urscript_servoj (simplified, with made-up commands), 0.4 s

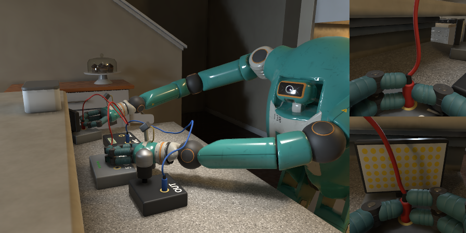R joints 46 65 -41 69 -125 -1 -73, 710 -443 964, 97 16 -18, 17 -98 4, 4, tips 0 -13 130, 12 7 130, -12 9 132. L joints 72 16 -60 52 -135 -3 -78, 699 -131 962, 67 -73 -8, -74 -67 -7, 4, tips 0 12 129, 12 -9 131, -12 -9 131. Torso joints 476. Base. Camera 902 615 1250, -47 -85 -24, -88 48 0
right: servoj([0.7944, 1.1290, -0.7123, 1.2130, -2.1888, -0.0115, -1.2691])
right: rq_move(247)
right: set_thumb([0.000, -0.013, 0.130])
right: set_index([0.012, 0.007, 0.130])
right: set_middle([-0.012, 0.009, 0.132])
left: servoj([1.2522, 0.2835, -1.0422, 0.9116, -2.3486, -0.0607, -1.3625])
left: rq_move(247)
left: set_thumb([0.000, 0.012, 0.129])
left: set_index([0.012, -0.009, 0.131])
left: set_middle([-0.012, -0.009, 0.131])
set_torso([0.476])
set_base([0.000, 0.000, 0.0000])

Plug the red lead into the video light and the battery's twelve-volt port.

right: servoj([0.7905, 1.1356, -0.6981, 1.2259, -2.1892, -0.0037, -1.2696])
right: rq_move(255)
right: set_thumb([0.000, 0.005, 0.117])
right: set_index([0.012, -0.006, 0.121])
right: set_middle([-0.012, -0.009, 0.120])
left: servoj([1.2425, 0.2894, -1.0026, 0.9490, -2.3591, -0.0038, -1.3846])
left: rq_move(255)
left: set_thumb([0.000, -0.005, 0.117])
left: set_index([0.012, 0.005, 0.122])
left: set_middle([-0.012, 0.007, 0.121])
set_torso([0.474])
